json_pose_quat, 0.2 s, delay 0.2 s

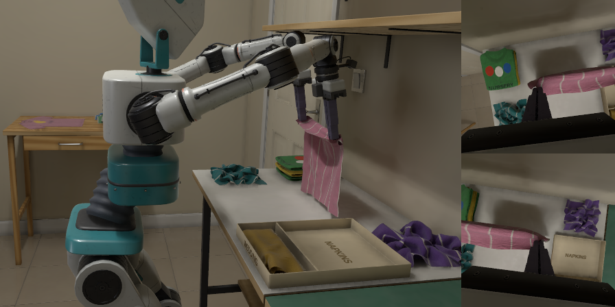R 591 -69 260, 21 -1 -98, -1 -100 1, 2. L 591 181 273, 19 0 -98, -2 -100 0, 2. Base. Camera -30 -1318 513, 23 94 -23, 97 -23 5
{"right": {"position": [0.591, -0.069, 0.260], "rotation": [0.004, 0.995, -0.006, 0.104], "gripper": 0.002}, "left": {"position": [0.591, 0.181, 0.273], "rotation": [0.001, 0.995, -0.009, 0.094], "gripper": 0.002}, "base": [0.000, 0.000, 0.000]}

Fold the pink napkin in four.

{"right": {"rotation": [0.004, 0.995, -0.007, 0.104], "gripper": 0.000}, "left": {"rotation": [0.001, 0.996, -0.008, 0.094], "gripper": 0.000}}
